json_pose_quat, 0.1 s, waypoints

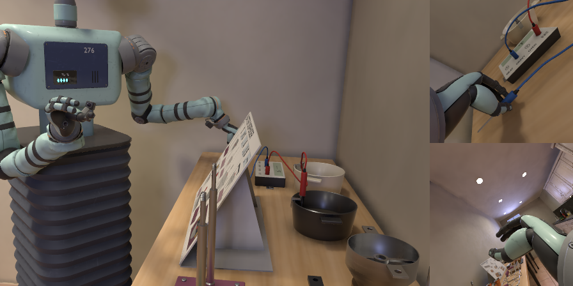R 492 -176 316, 97 21 14, 11 -85 52, 26, tips 13 20 104, 18 59 106, 4 59 105. L 190 563 60, 4 7 -100, -72 -69 -8, 9, tips 12 -26 105, 20 -47 105, 3 -48 105. Base. Camera 1208 -490 438, -72 66 -23, 67 74 4
{"right": {"position": [0.492, -0.176, 0.316], "rotation": [0.126, 0.609, 0.247, 0.743], "gripper": 0.026, "thumb": [0.013, 0.020, 0.104], "index": [0.018, 0.059, 0.106], "middle": [0.004, 0.059, 0.105]}, "left": {"position": [0.190, 0.563, 0.060], "rotation": [0.042, -0.920, 0.390, -0.006], "gripper": 0.009, "thumb": [0.012, -0.026, 0.105], "index": [0.020, -0.047, 0.105], "middle": [0.003, -0.048, 0.105]}, "base": [0.000, 0.000, 0.000]}

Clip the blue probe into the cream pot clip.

{"right": {"position": [0.492, -0.177, 0.316], "rotation": [0.125, 0.613, 0.244, 0.741], "middle": [0.005, 0.059, 0.105]}, "left": {"position": [0.197, 0.567, 0.088], "rotation": [0.048, -0.903, 0.421, -0.077], "gripper": 0.000, "thumb": [0.015, -0.048, 0.097], "index": [0.017, -0.034, 0.100], "middle": [0.003, -0.043, 0.103]}}
